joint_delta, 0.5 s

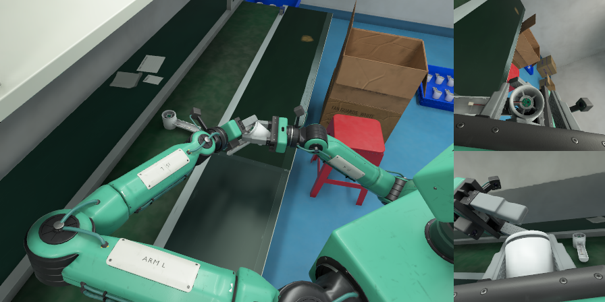R joints 32 20 -40 116 -137 33 -2, 595 55 219, 56 83 1, 83 -56 1, 54. L joints 101 52 -110 116 -29 4 -8, 598 61 246, 39 -88 -26, -47 -44 77, 62. Torso joints 530. Camera 18 416 878, 59 -30 -75, -43 -90 2

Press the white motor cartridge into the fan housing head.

R500500500500500500500490 L508502494502498503501478
